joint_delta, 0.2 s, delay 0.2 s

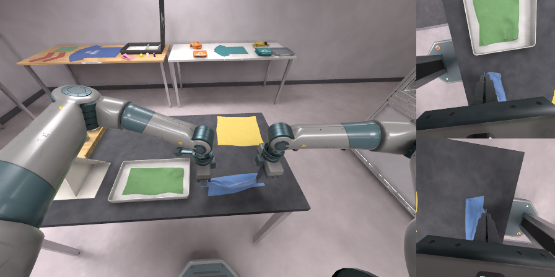R joints 81 52 -101 128 -106 79 -13, 460 -243 91, 0 0 -100, -100 -1 0, 2. L joints 89 15 -109 115 -100 73 13, 460 -3 90, 0 0 -100, 100 1 0, 3. Torso joints 808. Base. Camera 137 -6 685, 70 -3 -71, -5 -100 0

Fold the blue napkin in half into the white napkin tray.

R560486535451588536449501 L554511535457582520426501 B500500500
